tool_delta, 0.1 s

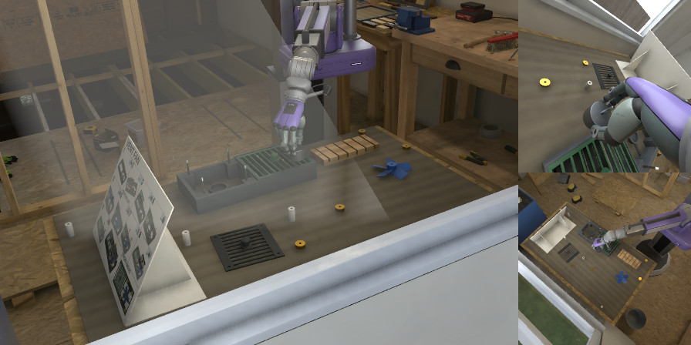R 54 713 1446, 1 100 -1, -44 0 -90, 39, tips 15 19 122, 24 74 123, 5 72 123, -8 29 64, -17 31 57. Base. Camera 870, -3 48 88, 100 7 0

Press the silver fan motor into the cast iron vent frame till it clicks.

R441521498500499496485t503530490i499483497m500485494r500500499l501500501
